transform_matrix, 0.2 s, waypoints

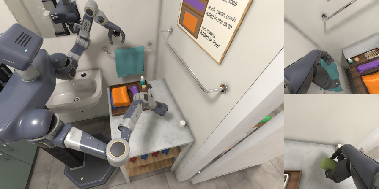R 641 -61 103, 13 28 -95, 92 -40 1, 21, tips 15 23 124, 15 71 125, 6 46 62, -10 42 56, -22 42 51. L 437 352 411, 1 -9 -100, -98 -18 0, 56, tips 15 -11 125, 24 -82 125, 7 -82 125, -10 -41 66, -21 -39 59. Base. Camera 404 -550 850, 15 66 -74, 97 -23 -1
right matrix: 0.382 0.915 0.131 0.641 0.872 -0.403 0.276 -0.061 0.306 0.009 -0.952 0.103; gripper: 0.021; thumb: 0.015 0.023 0.124; index: 0.015 0.071 0.125; middle: 0.006 0.046 0.062; ring: -0.010 0.042 0.056; little: -0.022 0.042 0.051
left matrix: 0.176 -0.984 0.015 0.437 -0.980 -0.177 -0.091 0.352 0.093 0.002 -0.996 0.411; gripper: 0.056; thumb: 0.015 -0.011 0.125; index: 0.024 -0.082 0.125; middle: 0.007 -0.082 0.125; ring: -0.010 -0.041 0.066; little: -0.021 -0.039 0.059
base: 0.000 0.000 0.000

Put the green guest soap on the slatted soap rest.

right matrix: 0.297 0.950 0.097 0.630 0.903 -0.313 0.294 -0.023 0.310 0.001 -0.951 0.102; gripper: 0.006; thumb: 0.016 0.031 0.123; index: 0.016 0.061 0.123; little: -0.021 0.041 0.051
left matrix: 0.176 -0.984 0.015 0.437 -0.980 -0.177 -0.092 0.352 0.093 0.002 -0.996 0.411; gripper: 0.055; index: 0.024 -0.083 0.125; middle: 0.006 -0.082 0.125; little: -0.022 -0.040 0.058
base: -0.001 0.000 0.000
